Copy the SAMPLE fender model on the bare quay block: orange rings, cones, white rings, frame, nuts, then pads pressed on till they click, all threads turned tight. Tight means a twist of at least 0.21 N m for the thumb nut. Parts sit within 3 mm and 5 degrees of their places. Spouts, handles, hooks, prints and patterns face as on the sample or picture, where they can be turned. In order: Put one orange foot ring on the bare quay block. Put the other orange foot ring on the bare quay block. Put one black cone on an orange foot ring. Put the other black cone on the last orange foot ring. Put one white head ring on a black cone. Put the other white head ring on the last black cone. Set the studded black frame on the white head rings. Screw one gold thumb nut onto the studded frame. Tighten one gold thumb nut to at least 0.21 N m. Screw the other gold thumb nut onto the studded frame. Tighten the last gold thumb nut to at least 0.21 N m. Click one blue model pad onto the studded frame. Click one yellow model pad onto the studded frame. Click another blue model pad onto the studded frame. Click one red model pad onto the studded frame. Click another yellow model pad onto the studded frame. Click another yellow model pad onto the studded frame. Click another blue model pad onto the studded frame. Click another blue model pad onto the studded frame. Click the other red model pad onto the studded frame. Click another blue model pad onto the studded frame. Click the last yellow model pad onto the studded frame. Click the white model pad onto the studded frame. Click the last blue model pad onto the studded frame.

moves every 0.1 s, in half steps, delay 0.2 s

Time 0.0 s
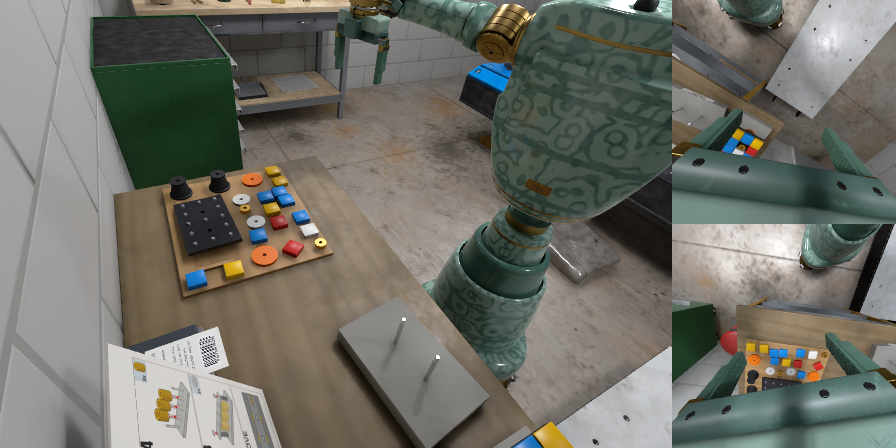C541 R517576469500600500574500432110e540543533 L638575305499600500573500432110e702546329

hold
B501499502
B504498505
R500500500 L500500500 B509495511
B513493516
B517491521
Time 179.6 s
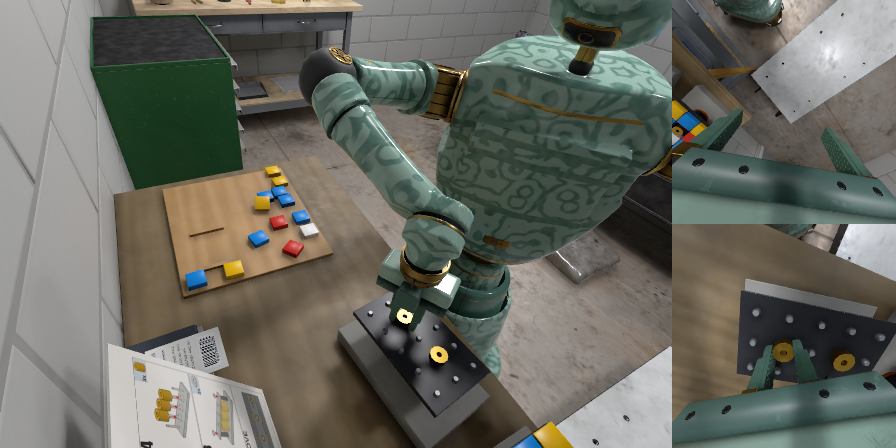C541 R537631337500600500566500425025e501549393 L652595287500600499592500460110e707566327

R500500504500608500500
R500500502500608500500
R500500502500600502500
R500500502500562502500
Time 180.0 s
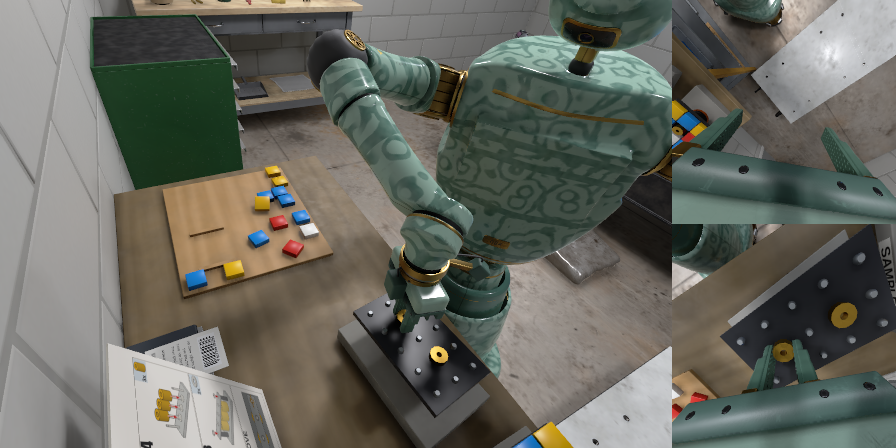C541 R537631337500600500492500400025e504542392 L652595287500600499592500460110e707566327

R500500502500522502500
hold
hold
R500500500500456500514
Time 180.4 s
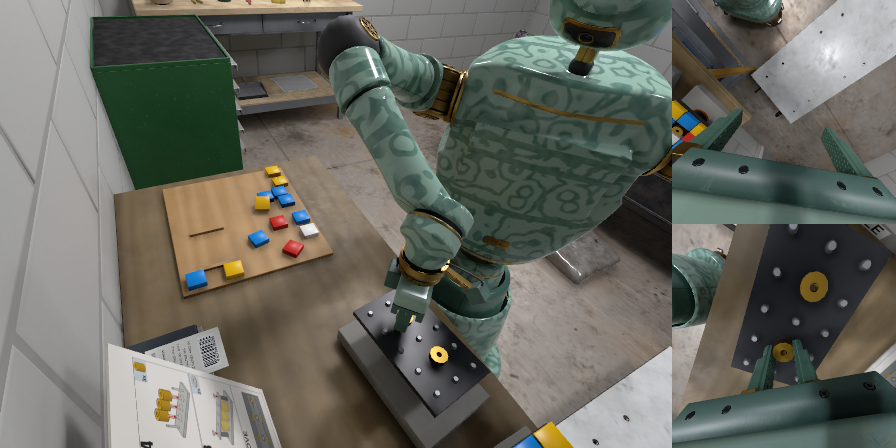C541 R537631338500600500465500407025e506539392 L652595287500600500592500460110e707566327

R500500500500410500500
R500500500500392500500
R500498500500392500500
R500498498500392500500
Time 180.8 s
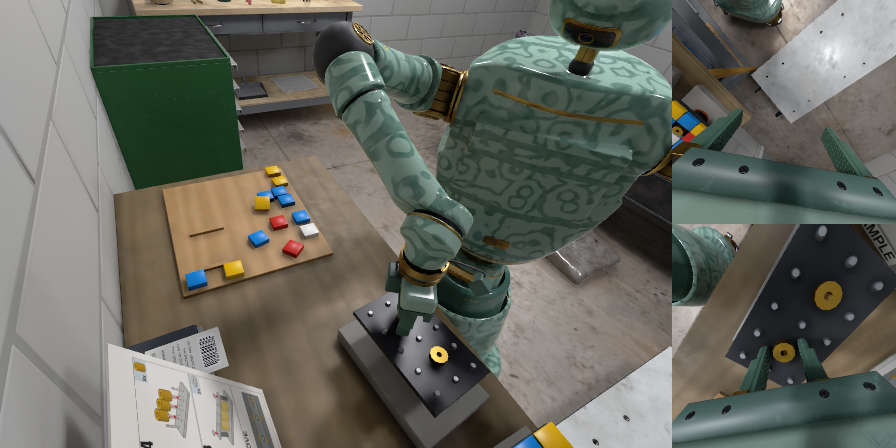C541 R537631338500600500506500400039e503545393 L652595287500600500592500460110e707566327

R500498498500392500500
R500500500500392500500e490526501
R502500500500392500500
R504498500500392500500
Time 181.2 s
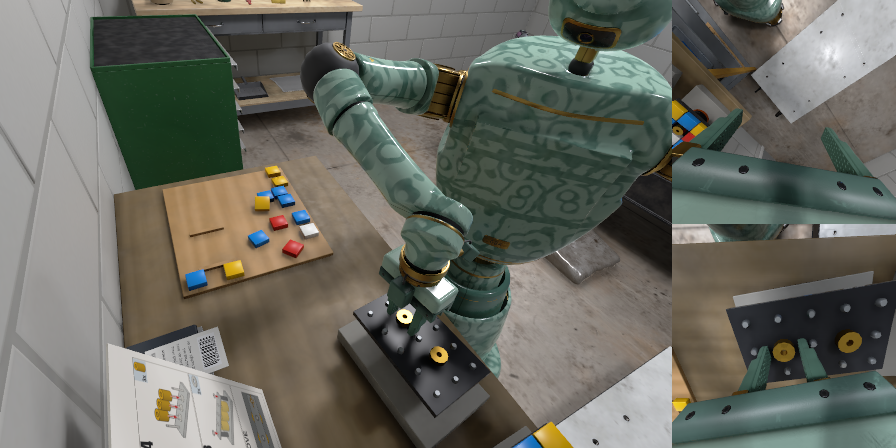C541 R537631337500600500582500443039e499551393 L652595287500600500592500460110e707566327

R502500500500392500500
R502500500500392500500
R502500502500392500500
R502500502500390500500
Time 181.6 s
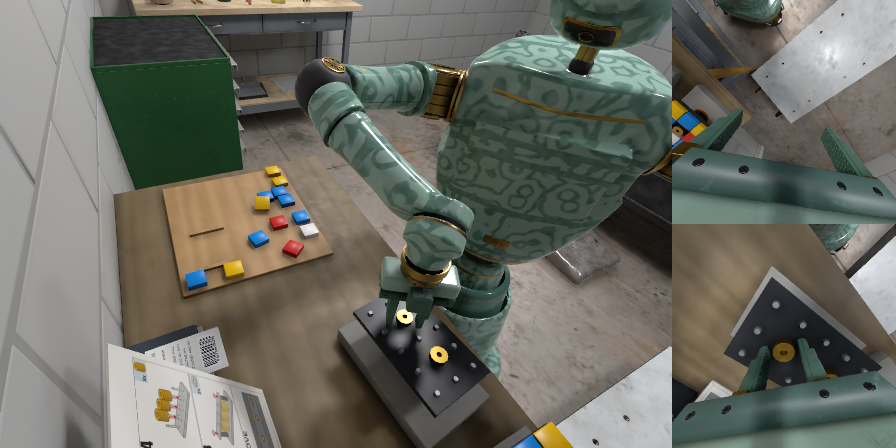C541 R537631337500600500600500509039e497558394 L652595287500600500592500460110e707566327

R502500502500392500500
R502498502500392500500
R502498502500392500500
R502500502500392500500
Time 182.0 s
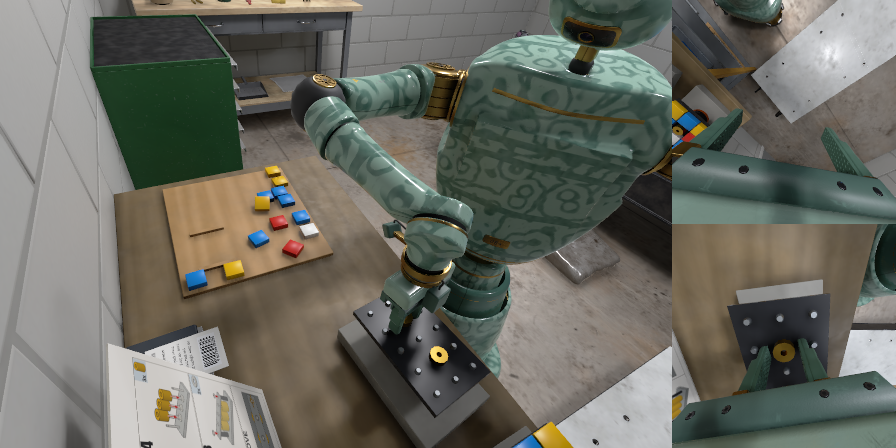C541 R537631337500600500562500578039e496564394 L652595287500600500592500460110e707566327

R502500502500392500500
R500500502500392500500
R500500502500392500500
R500500504500392500500
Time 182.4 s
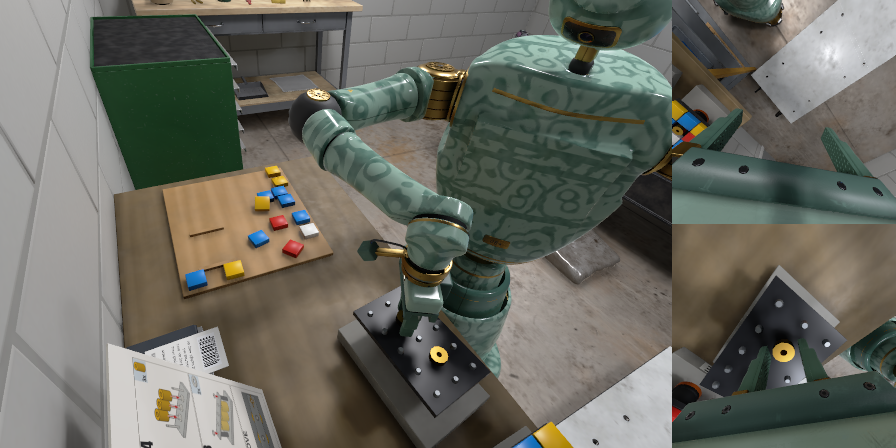C541 R538631337500600500486500599039e495571395 L652595287500600500592500460110e707566327

R500498504500392500500
R500498502500392500500e498520502
R500500502500392498500
R500500502500390498500
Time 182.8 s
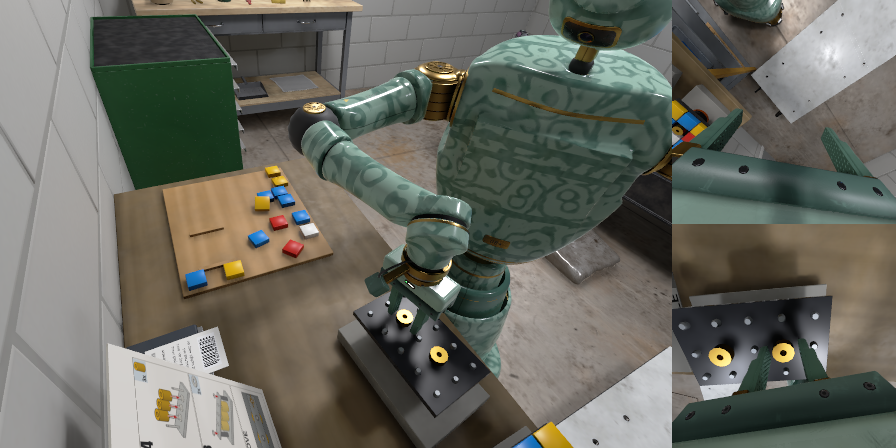C541 R537631338499600500414499551039e495576395 L652595287500600499592500460110e707566327

R498498500498398500500
R500498500498436500500
R500500502500484500461
R502500502500540500500
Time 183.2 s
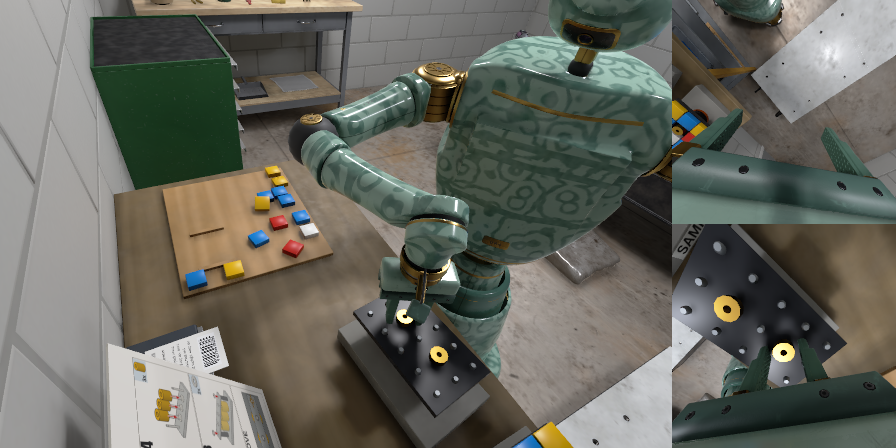C541 R537631338500600500401500485039e495581396 L652595287500600499592500460110e707566327

R502500500500584500500
R502500500500604500500
R502500500500606500500
R502500500500604500500
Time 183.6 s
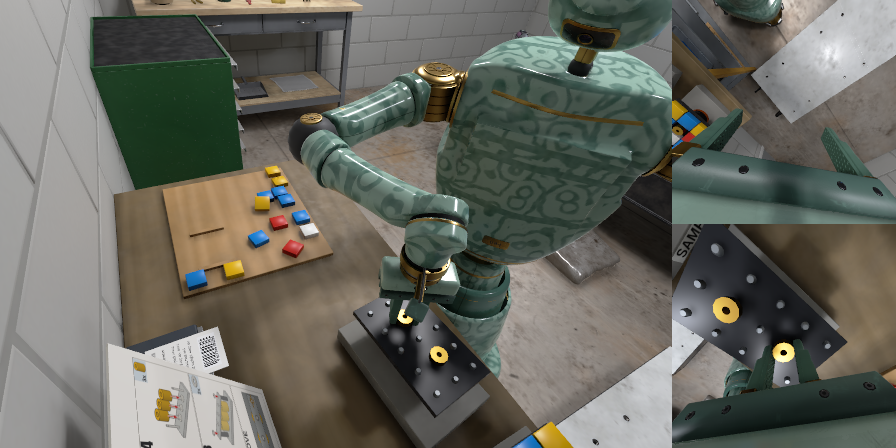C541 R537631338500600500403500524027e495577395 L652595287500600499592500460110e707566327

R502500500500604500500
R500500500500606500500
R500500500500606500500
R500500500500604500500
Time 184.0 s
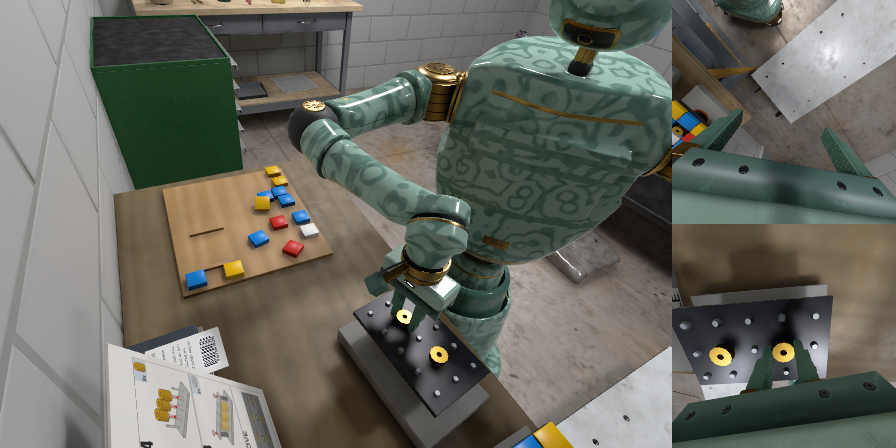C541 R537631338500600500457500590027e495572395 L652595287500600500592500460110e707567327

R500500500500604500500
R500500500500606500500
R500500500500606500500
R498500500500606500500
